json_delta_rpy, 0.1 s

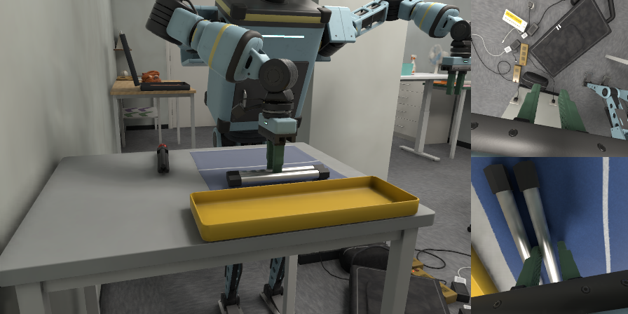R 569 -203 21, 1 -1 -100, -100 7 -1, 26. L 280 643 145, -1 0 -100, -1 -100 0, 29. Base. Camera 1275 -542 275, -91 31 -28, 33 95 1

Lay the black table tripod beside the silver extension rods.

{"right": {"position": {"x": -3.6, "y": -4.0, "z": 15.3}, "rotation": {"roll": 0.0, "pitch": 0.0, "yaw": 1.5}}, "left": {"position": {"x": 8.7, "y": -10.8, "z": -14.9}, "rotation": {"roll": 0.0, "pitch": -0.1, "yaw": -0.8}}}
